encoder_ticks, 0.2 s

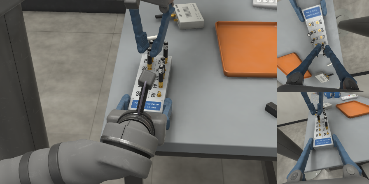R joints 20 23 -24 102 -121 109 -103, 404 -22 24, -28 86 -42, 95 31 0, 69. L joints 80 35 -84 130 -136 118 140, 356 93 83, 0 0 -100, -100 9 0, 13. Camera 694 -627 604, -35 69 -63, 90 45 -1
2272,2314,1777,3207,669,3285,875,69,2955,2445,1096,3533,503,3389,3643,13

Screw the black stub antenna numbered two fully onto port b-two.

2272,2314,1776,3208,668,3285,875,59,2955,2445,1095,3533,503,3389,3642,0
